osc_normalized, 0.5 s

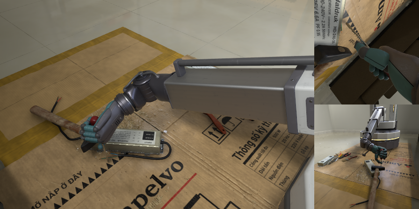R 791 264 138, 75 64 -18, -66 68 -33, 0, tips 76 74 72, 19 31 74, 5 29 74, -8 26 69, -18 29 65. Camera 325 434 655, 51 -53 -68, -72 -69 0

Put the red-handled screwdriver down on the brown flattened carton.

[-0.001, 0.002, 0.085, 0.000, 0.000, 0.000, 1.00, 0.000, 0.000, 0.000, -0.001, 0.003, 0.008, 0.000, 0.000, 0.000, 0.000, 0.000, 0.000, -0.007, 0.007, 0.000]
